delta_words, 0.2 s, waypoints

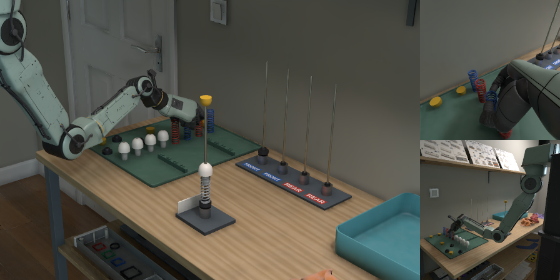R -70 878 2155, 11 79 61, 98 0 -18, 11, tips 23 34 128, 24 75 130, 8 52 87, -13 48 77. Base. Camera 947, 0 40 92, 100 -1 0

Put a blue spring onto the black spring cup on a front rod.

R up 3 close 11t500506498i501493497m500500496r500500497 B500500500
